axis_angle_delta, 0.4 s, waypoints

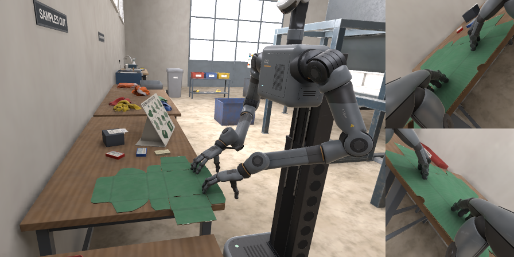R 379 -77 -5, 20 6 -98, 92 34 21, 96, tips 17 -22 117, 30 117 117, 6 118 117, -19 117 115. L 375 121 -4, 19 -6 -98, -92 33 -20, 96, tips 16 23 117, 30 -117 116, 6 -120 117, -19 -117 116. Base. Camera 712 977 563, -22 -93 -30, -97 22 4

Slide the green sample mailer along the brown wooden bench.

right position: -0.1 0.0 3.6; rotation: -0.25 0.96 -0.10 0.3; thumb: 0.0 -0.1 0.0; index: 0.0 -0.1 0.0; middle: 0.0 -0.3 0.2; ring: 0.0 0.0 0.0
left position: 0.1 0.0 3.5; rotation: 0.26 0.97 -0.02 0.4; thumb: 0.0 0.0 -0.1; index: 0.0 0.1 0.0; middle: 0.0 0.4 0.2; ring: 0.0 0.0 0.0
base: 0.0 0.0 0.0
